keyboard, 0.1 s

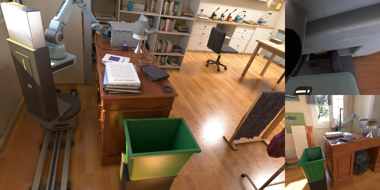R -252 603 1940, 84 50 22, 25 0 -97, 72. Base. Camera 1466, 8 56 82, 99 -15 0

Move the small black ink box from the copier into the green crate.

> x39
